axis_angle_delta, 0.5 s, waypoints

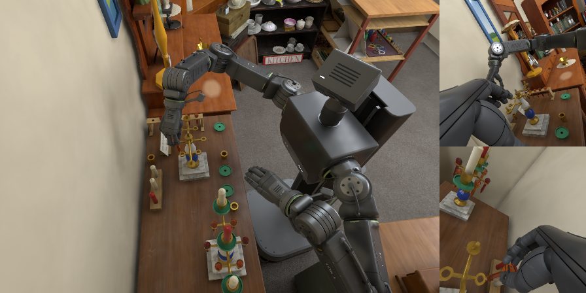R 523 -132 291, 0 0 -100, 55 84 0, 11, tips 12 26 104, 20 47 104, 5 54 105, -9 36 47, -18 35 43. L 317 123 333, -2 -48 -88, -45 79 -42, 81, tips 13 10 103, 18 -89 104, 3 -90 105, -11 -90 102, -24 -88 86. Base. Camera 534 386 951, -17 -55 -81, -95 30 0

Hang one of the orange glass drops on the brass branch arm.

right position: -1.1 0.5 -1.5; rotation: -0.08 -1.00 0.00 3.4; gripper: 0.0; thumb: -0.1 0.7 -0.2; index: 0.0 0.0 0.0; middle: 0.0 -0.7 -0.3; ring: 0.0 0.0 0.0; little: 0.0 0.0 0.0
left position: 0.0 0.0 0.0
base: 0.0 0.0 0.0
